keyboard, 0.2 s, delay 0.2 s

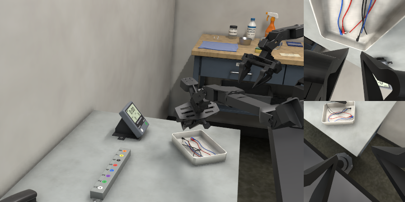R 370 409 1291, -47 82 -31, -57 -2 82, 66. L 140 518 1131, -24 81 54, -89 3 -45, 24. Camera 1440, 2 36 93, 100 -4 0

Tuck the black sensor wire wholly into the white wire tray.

L> d4 r3 s12 k1 e7 x1
